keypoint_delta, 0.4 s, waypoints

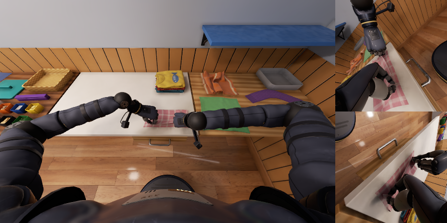R 98 550 340, 39 70 59, -91 41 11, 0, tips 14 41 123, 17 53 124, 6 45 63, -10 43 56, -22 42 51. L -88 551 330, -1 99 10, -100 0 -3, 0, tips 15 -40 123, 17 -53 125, 6 -45 63, -10 -43 56, -22 -42 51. Base. Head 0 53. Camera 1377, 0 80 60, 100 0 0

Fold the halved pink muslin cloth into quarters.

R499505490t502509496i502491497m500500500r500500500l501499500 L498505492496499500505499500t502490497i502512495m500501500r500500500l500500500 B500500500
